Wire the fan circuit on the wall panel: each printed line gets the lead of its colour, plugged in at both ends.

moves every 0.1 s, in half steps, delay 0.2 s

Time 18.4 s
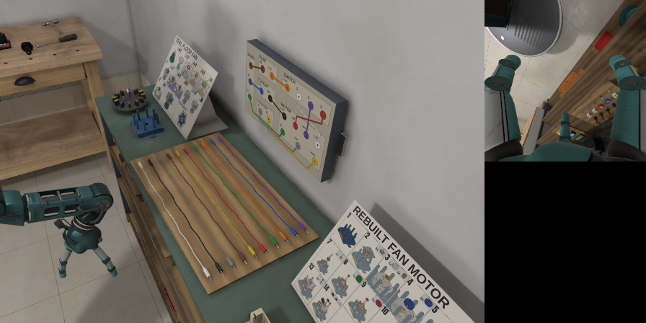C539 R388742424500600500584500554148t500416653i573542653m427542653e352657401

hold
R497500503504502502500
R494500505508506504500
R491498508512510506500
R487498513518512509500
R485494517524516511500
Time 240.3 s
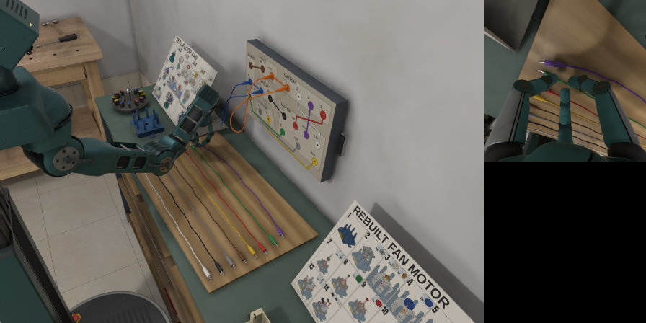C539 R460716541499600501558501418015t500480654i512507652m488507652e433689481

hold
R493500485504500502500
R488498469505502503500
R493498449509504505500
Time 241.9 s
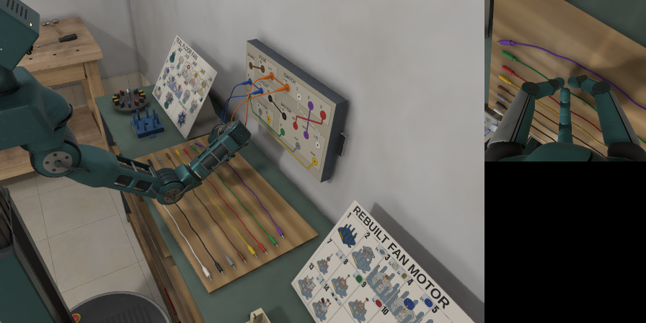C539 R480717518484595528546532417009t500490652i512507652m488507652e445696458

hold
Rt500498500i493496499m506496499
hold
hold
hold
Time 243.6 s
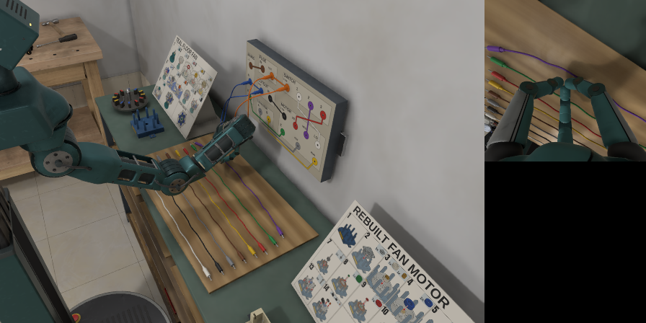C539 R485718520489598519550522416003t500488652i507504652m493504652e447691462

R508512504489496493500
R503516500
R501516502
R500516500
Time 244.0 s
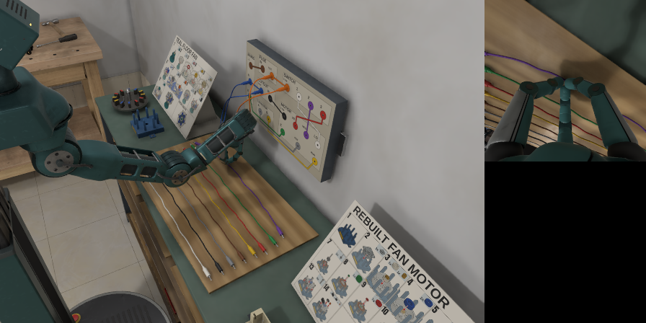C539 R488721521493599509554511417003t500488652i507504652m493504652e449686466

R500512500
hold
R500504497
R494506487500502500500
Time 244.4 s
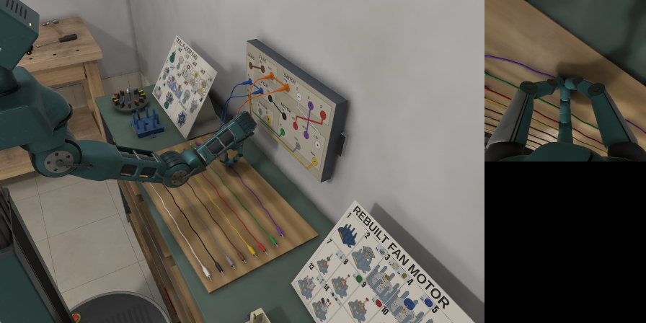C539 R488723521494599509554511417003t500488652i507504652m493504652e448687466

R489506473500506500500
R483504460498508501500i498499499
R481506454498506501500
R482506458498506501500i499499499
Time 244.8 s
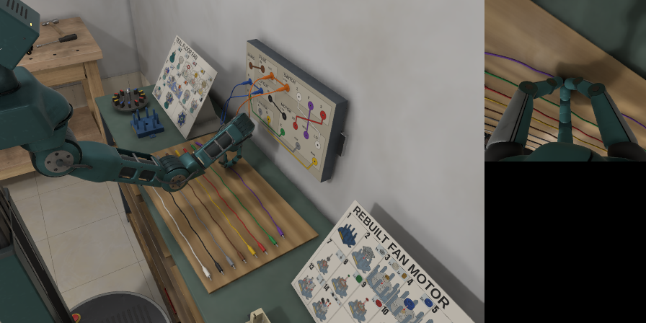C539 R487723518495599511552512415004t500486653i507504652m493504652e447690465

R485506466497506503500
R491506476
R496504488
R498496494497500500500
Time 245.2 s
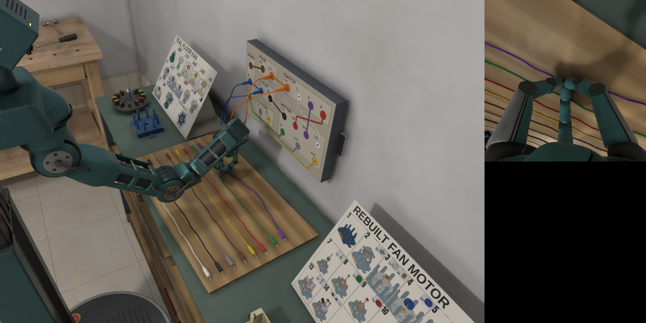C539 R484723511495599511548512413005t500485653i507504652m493504652e444696460

R498486494
R496474495
R495470497t500501500
R493480498
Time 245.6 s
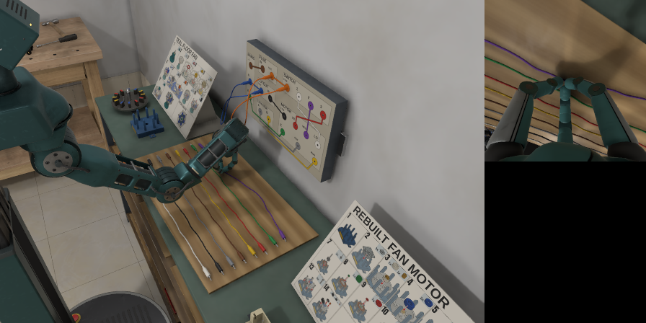C539 R483721510495599510548511413003t500487653i507504652m493504652e444696459

R497492500
hold
hold
hold
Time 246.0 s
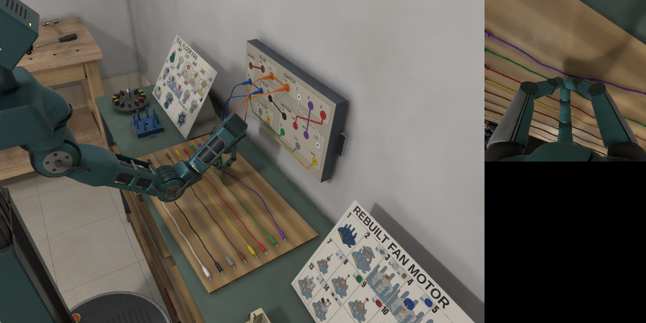C539 R483718509495599510548511413003t500488653i507504652m493504652e445696460

hold
hold
hold
hold
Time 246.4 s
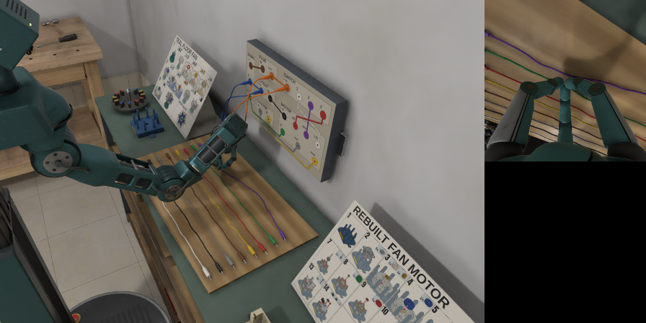C539 R483718509495599510548511413003t500488653i507504652m493504652e445695460

R488496504503500495500t500497500i506503500m494503500
R476492512506498488500t500495500i508505500m492504500
R460490524508498481500
R451490537508498475500
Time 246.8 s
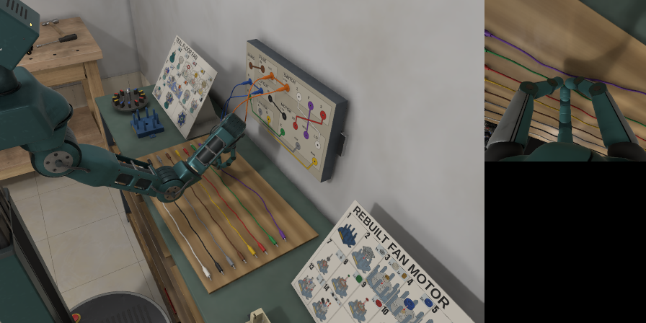C539 R481717510497599511548511413007t500486653i509505652m491505652e444696460

R441490561508496475500
R435492578504496479500
R438494592495496494500
R446496595486496509500
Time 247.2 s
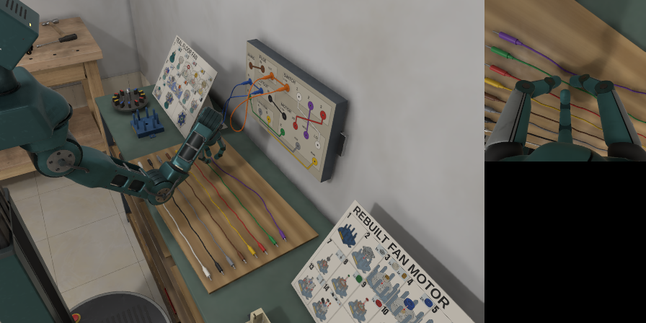C539 R471715520514598516552507415018t500483653i515509652m485509652e435702463

R463498584484496518500
R479500566484498521500
R491500546487498519500
R497500531492498512500
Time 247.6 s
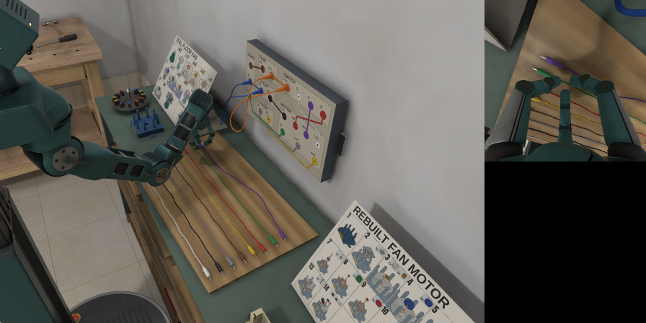C539 R462715539507600507554502416018t500483653i515509652m485509652e431696476

R500500516498500507500
R501500504500500503500
hold
hold
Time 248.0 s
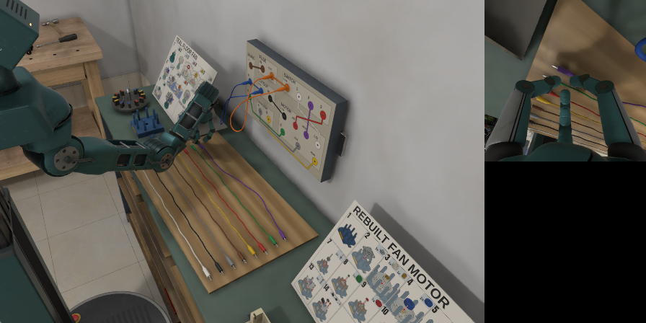C539 R461715544499600501554502416018t500483653i515509652m485509652e434687483

R500500500t500490500i499499501m501499501
Rt500485499i499499500m501499500
Rt500484500
Rt500485500
hold
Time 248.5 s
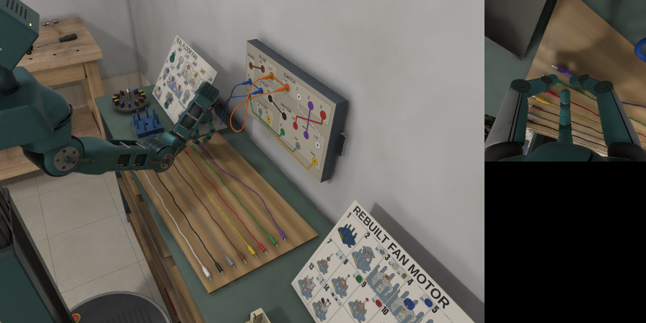C539 R461715544499600501555502416023t500475652i515508653m486508653e434687483

Rt500494500
hold
hold
hold
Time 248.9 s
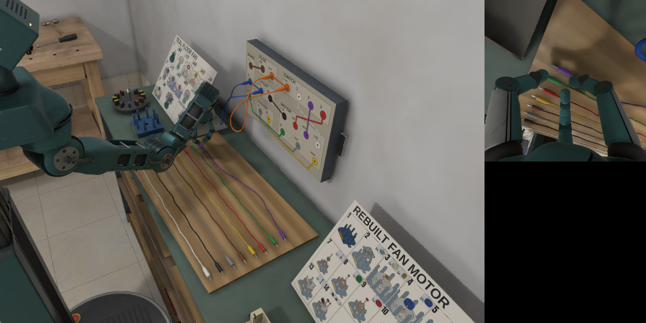C539 R461715544499600501555502416032t500460653i514508652m486508652e434687483

R504510499500496500500
R508520501500492500500
R510526502500492500500
R510524502502492499500
R506522501
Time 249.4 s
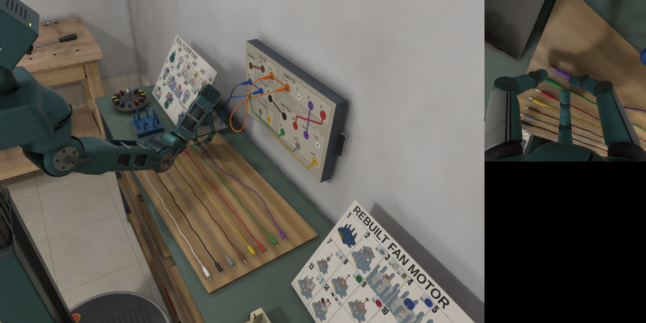C539 R462718544499600501557502418032t500459653i514508652m486508652e434687483

R502520499
R500518500
R500514500
R500508500
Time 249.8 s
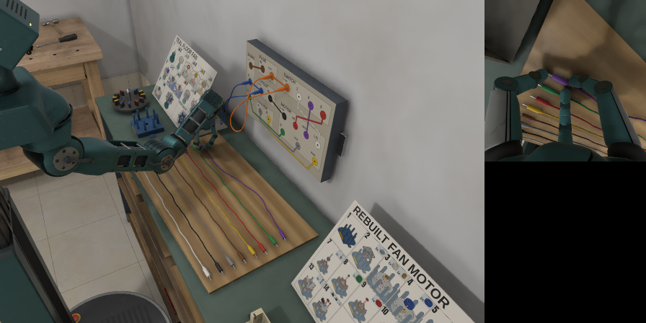C539 R463722545499600502560502420032t500459653i514508652m486508652e434687482

Rt500501500
Ri500500501m500500501
hold
Rt500502500
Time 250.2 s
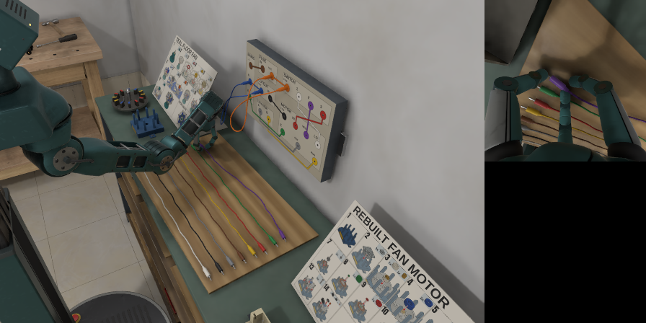C539 R463723545499600502560502420032t500459652i514508652m486508652e434688482

Ri500500501m499501501
Rt500502499
Rt500500499
Rt500497500i492495499m508495499
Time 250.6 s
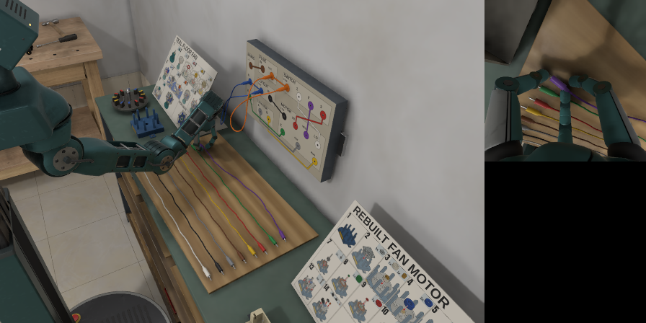C539 R463723545499600502560502420030t500461652i514508653m486508653e434688482

Ri491495500m508495500
Rt500498501
R497504500498500501500i496497499
Ri496498498m504498499
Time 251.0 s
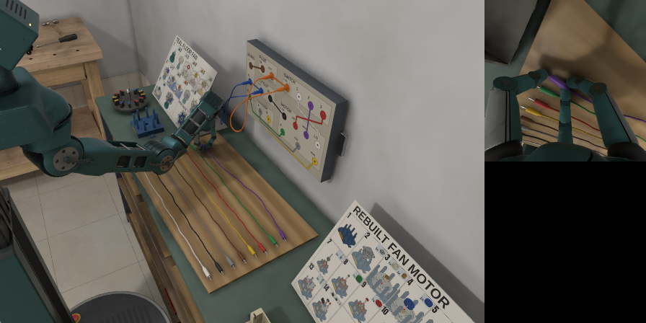C539 R463723545500600502560502420025t500459652i509505654m491505653e434688482

Rt500501500
Ri497498499
Rt500502499i496498499
Ri495497499m502499500
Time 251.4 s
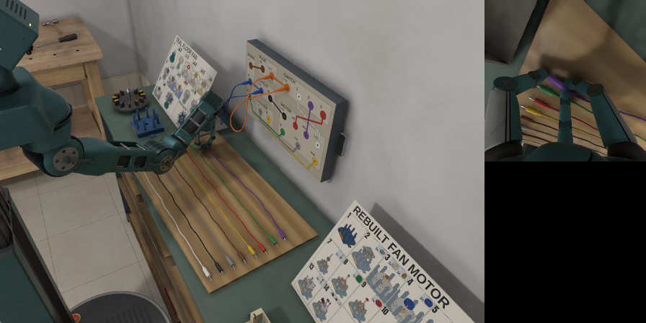C539 R463723545499600502560502420020t500458653i506503653m494503653e434688482

Rt500503500
Rt500502500
Rm502499499
R500506500t500501500
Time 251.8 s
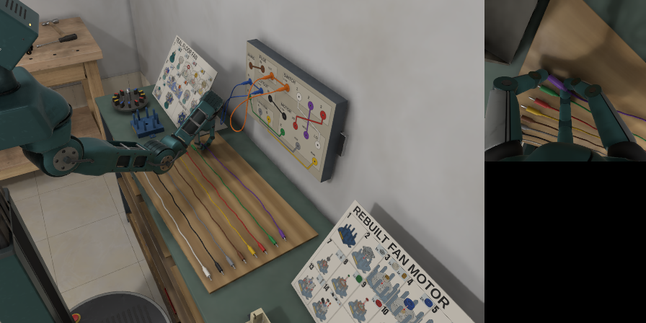C539 R463723545499600502560502420018t500460652i505503654m494503654e434688482

hold
Rt500499500
hold
hold
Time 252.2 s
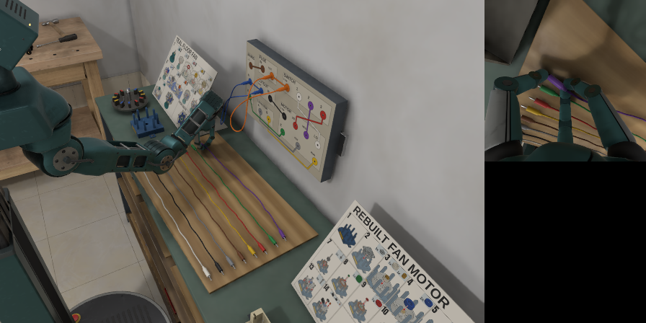C539 R463723545499600502560502420018t500460652i505503654m494503654e434688482

hold
R500502497512500508500i495497498
R500500497524500514500i495497498
R500500497520500512500
